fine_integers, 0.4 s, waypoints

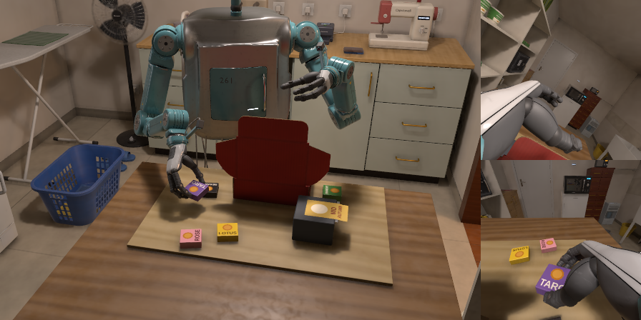R 480 -171 81, 31 53 -79, 77 -63 -12, 54, tips 15 10 124, 21 78 125, 4 79 125. L 490 109 383, 19 -96 -18, -98 -17 -13, 80, tips 15 0 125, 21 -94 126, 4 -95 125. Base. Camera 1666 -152 834, -87 9 -49, 10 99 0
48004,-17066,8061,-24271,-10842,-7468,5364,1509,1007,12428,2141,7832,12485,420,7909,12503,49018,10876,38276,14340,-13483,13364,7995,1540,40,12459,2111,-9423,12587,414,-9487,12531,0,0,0

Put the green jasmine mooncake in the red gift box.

39523,-12754,9730,-24060,-11035,-5723,3901,1552,2012,12368,2124,7088,12394,420,7482,12421,50766,17311,31300,14956,-15632,11200,6859,1443,-241,12471,2112,-9415,12593,416,-9205,12530,-8,22,2
